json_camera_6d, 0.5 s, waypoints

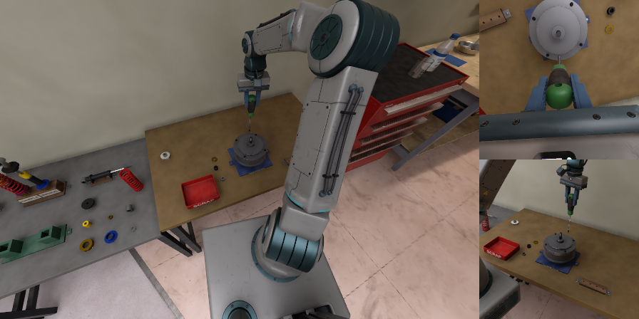R 48 -226 751, -1 57 82, -99 12 -10, 31. Base. Head -12 55. Camera 796, 0 -57 -82
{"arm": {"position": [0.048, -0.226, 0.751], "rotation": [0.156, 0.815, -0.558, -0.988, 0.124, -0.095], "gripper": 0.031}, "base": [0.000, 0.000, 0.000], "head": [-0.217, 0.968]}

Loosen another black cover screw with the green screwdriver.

{"arm": {"position": [0.078, -0.230, 0.763], "rotation": [-0.817, 0.460, -0.348, -0.576, -0.677, 0.458], "gripper": 0.021}, "base": [0.000, 0.000, 0.000], "head": [-0.216, 0.968]}
